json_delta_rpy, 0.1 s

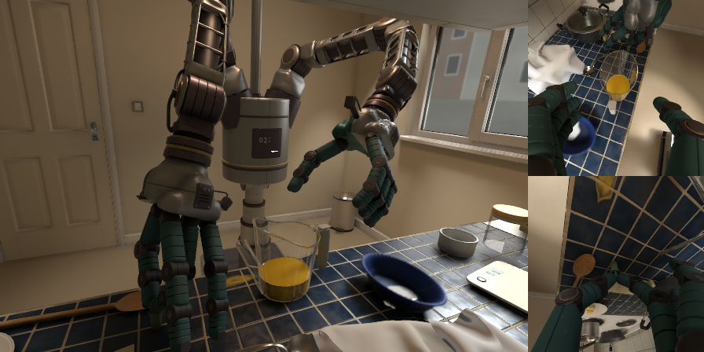R 934 -509 66, 27 -29 -92, 89 44 12, 0, tips 0 -14 231, 37 125 232, 0 12 234, -37 139 226. L 876 -134 194, 25 -67 -70, -94 -33 -2, 165, tips 0 98 232, 37 -95 235, 0 -95 235, -37 -95 235. Camera 1373 -492 401, -89 36 -28, 36 93 3

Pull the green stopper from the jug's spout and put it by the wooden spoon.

{"right": {"position": {"x": 0.5, "y": 0.2, "z": 0.1}}, "left": {"position": {"x": -0.1, "y": 0.7, "z": 0.4}}}
